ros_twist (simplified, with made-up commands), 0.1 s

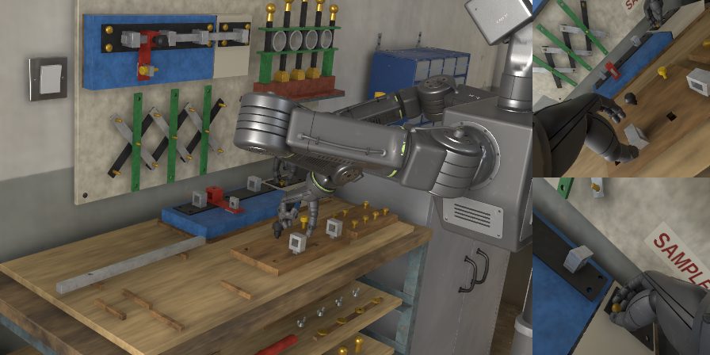R 695 -166 67, 9 1 -100, 100 0 9, 11, tips 12 27 105, 20 50 106, 5 50 105, -9 36 47, -18 35 42. L 421 124 91, 1 0 -100, -100 1 -1, 46, tips 12 -10 105, 20 -68 105, 5 -68 105, -8 -34 56, -18 -33 50. Base. Camera -391 1265 636, 60 -74 -30, -76 -64 9

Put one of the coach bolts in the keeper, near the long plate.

right_twist: {linear: {x: 0.000, y: 0.000, z: 0.000}, angular: {x: 0.00, y: 0.00, z: 0.00}}
right_gripper: {position: 0.013}
right_thumb: {thumb_x: -0.001, thumb_y: -0.010, thumb_z: 0.002}
right_index: {index_x: 0.000, index_y: 0.000, index_z: 0.000}
right_middle: {middle_x: 0.000, middle_y: 0.000, middle_z: 0.000}
right_ring: {ring_x: 0.000, ring_y: 0.000, ring_z: 0.000}
right_little: {little_x: 0.000, little_y: 0.000, little_z: 0.000}
left_twist: {linear: {x: 0.000, y: -0.001, z: -0.054}, angular: {x: 0.00, y: 0.00, z: 0.00}}
left_gripper: {position: 0.038}
left_thumb: {thumb_x: 0.001, thumb_y: -0.019, thumb_z: 0.000}
left_index: {index_x: 0.000, index_y: 0.019, index_z: 0.000}
left_middle: {middle_x: 0.000, middle_y: 0.018, middle_z: 0.000}
left_ring: {ring_x: 0.000, ring_y: 0.000, ring_z: 0.000}
left_little: {little_x: 0.000, little_y: 0.000, little_z: 0.000}
cmd_vel: {linear: {x: 0.000, y: 0.000}, angular: {z: 0.00}}
